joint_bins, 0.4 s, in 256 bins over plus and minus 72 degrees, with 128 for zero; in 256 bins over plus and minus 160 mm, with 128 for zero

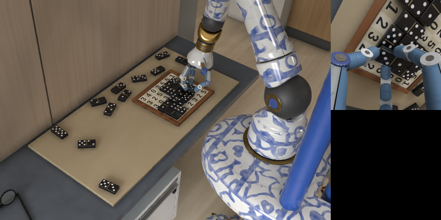R joints 15 38 -20 117 44 38 -77, 426 -165 61, 8 21 -97, 99 12 11, 27, tips 0 -20 146, 19 11 147, -19 11 146. Torso joints 528. Base. Camera -147 835 995, 41 -61 -68, -80 -60 5

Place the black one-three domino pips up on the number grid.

132 130 127 126 132 129 133 21 128 128 128 128 128 128 128 128 128 128 128 128 128
